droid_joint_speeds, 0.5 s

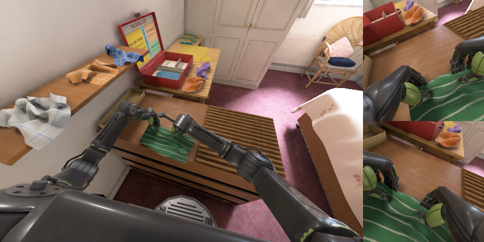R joints 49 -1 -71 78 24 -76 84, 475 145 726, -16 33 -93, 97 -10 -21, 10, tips 15 35 124, 21 61 126, 4 61 126, -13 63 121, -27 57 109. L joints 20 34 -14 94 49 -77 16, 492 254 731, -21 -29 -93, -98 11 19, 11, tips 16 -34 124, 21 -60 125, 4 -60 125, -13 -63 122, -28 -57 109. Torso joints 350. Base. Head 12 50. Camera 98 18 1314, 63 13 -77, 21 -98 0

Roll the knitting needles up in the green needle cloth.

[0.07, 0.01, -0.05, -0.05, 0.14, 0.03, 0.01, 1.00, 0.000, 0.000, 0.000, 0.000, 0.000, 0.000, 0.000, 0.000, 0.000, 0.000, 0.000, 0.000, 0.000, 0.000, 0.000, 0.06, -0.01, -0.03, -0.05, 0.01, -0.07, 0.01, 1.00, 0.000, 0.000, 0.000, 0.000, 0.000, 0.000, 0.000, 0.000, 0.000, 0.000, 0.000, 0.000, 0.000, 0.000, 0.000, 0.001, 0.000, 0.000, 0.000, 0.00, 0.00]
